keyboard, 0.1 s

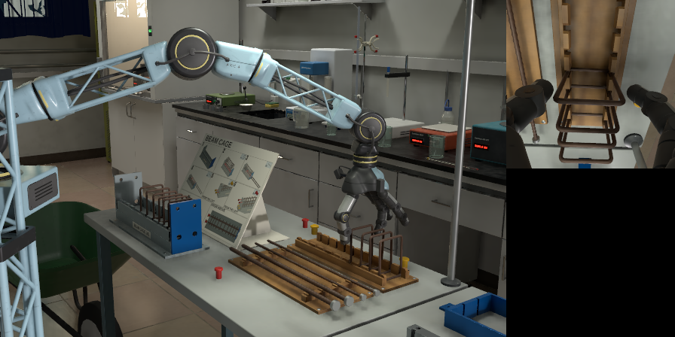R 278 526 1540, 0 100 1, 83 0 56, 89, tips 0 -57 176, 30 125 157, 0 55 178, -30 125 157. Base. Camera 621, 0 23 97, 100 0 0

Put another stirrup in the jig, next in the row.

> x13 thumb 0 3 0 middle 0 -4 0
